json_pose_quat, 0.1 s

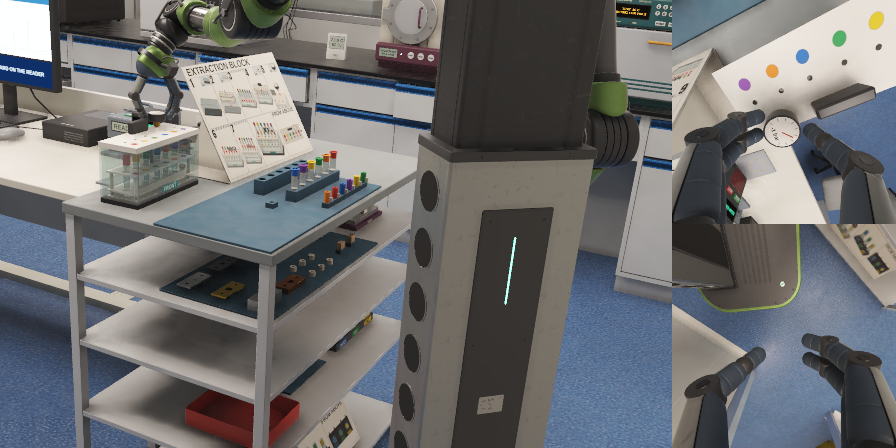R 151 -223 713, 0 0 -100, 100 0 0, 39, tips 0 -29 145, 12 28 147, -12 28 147. L 700 441 1031, 0 1 -100, -32 95 0, 43, tips 0 30 145, 12 -29 147, -12 -30 147. Base. Camera -1176 649 1435, 89 -32 -33, -31 -95 7
{"right": {"position": [0.151, -0.223, 0.713], "rotation": [0.001, 0.707, 0.708, -0.001], "gripper": 0.039, "thumb": [0.000, -0.029, 0.145], "index": [0.012, 0.028, 0.147], "middle": [-0.012, 0.028, 0.147]}, "left": {"position": [0.700, 0.441, 1.031], "rotation": [0.002, -0.162, 0.987, 0.002], "gripper": 0.043, "thumb": [0.000, 0.030, 0.145], "index": [0.012, -0.029, 0.147], "middle": [-0.012, -0.030, 0.147]}, "base": [0.000, 0.000, 0.000]}

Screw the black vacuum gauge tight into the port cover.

{"right": {"gripper": 0.040, "thumb": [0.000, -0.029, 0.146]}, "left": {"position": [0.701, 0.440, 1.030], "rotation": [0.002, -0.161, 0.987, 0.002], "gripper": 0.042, "thumb": [0.000, 0.031, 0.146]}}
